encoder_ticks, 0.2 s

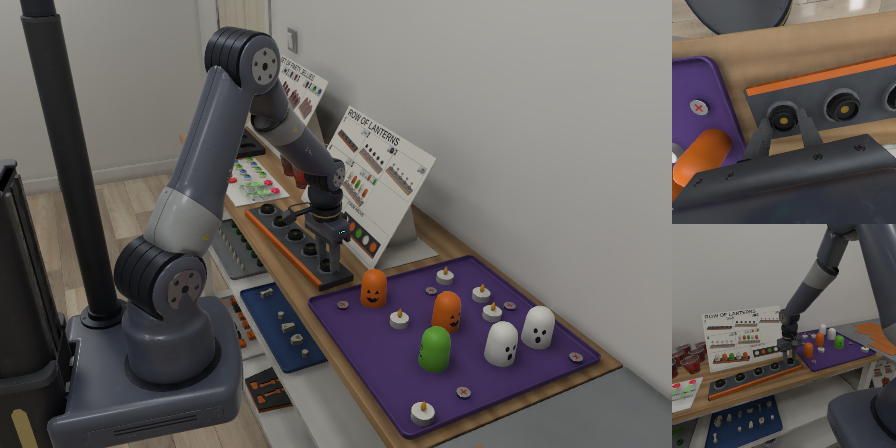R joints -36 38 98 -1 41 17, 410 246 41, 5 2 -100, -34 94 0, 38. Torso joints 518. Base. Camera 108 -792 738, 26 84 -48, 96 -28 2
1643,2485,3159,2031,2512,2236,38,518,0,0,2048

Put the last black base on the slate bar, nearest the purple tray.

1645,2486,3158,2036,2513,2231,52,518,0,0,2048
